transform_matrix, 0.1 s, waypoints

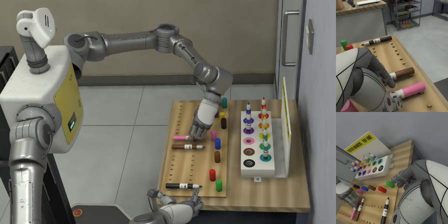R 521 -346 177, -27 91 -32, 93 16 -34, 104, tips 9 -10 133, 25 112 135, 6 113 135, -11 113 131. L 527 63 35, -46 1 -89, 2 100 0, 11, tips 15 -32 134, 16 -71 136, 7 -47 80, -10 -43 71. Base. Camera 708 -1314 1269, -14 77 -63, 99 10 -10
right matrix: 0.260 0.926 -0.274 0.521 0.389 0.159 0.907 -0.346 0.884 -0.342 -0.319 0.177; gripper: 0.104; thumb: 0.009 -0.010 0.133; index: 0.025 0.112 0.135; middle: 0.006 0.113 0.135; ring: -0.011 0.113 0.131
left matrix: -0.889 0.019 -0.458 0.527 0.018 1.000 0.006 0.063 0.458 -0.004 -0.889 0.035; gripper: 0.011; thumb: 0.015 -0.032 0.134; index: 0.016 -0.071 0.136; middle: 0.007 -0.047 0.080; ring: -0.010 -0.043 0.071
base: 0.000 0.000 0.000

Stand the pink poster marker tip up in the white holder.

right matrix: 0.255 0.930 -0.266 0.522 0.395 0.151 0.906 -0.346 0.882 -0.336 -0.329 0.177; middle: 0.007 0.113 0.135
left matrix: -0.890 0.008 -0.456 0.528 0.008 1.000 0.001 0.064 0.456 -0.003 -0.890 0.026; gripper: 0.004; thumb: 0.016 -0.037 0.134; index: 0.017 -0.066 0.136; ring: -0.010 -0.043 0.070
base: -0.001 0.000 0.000
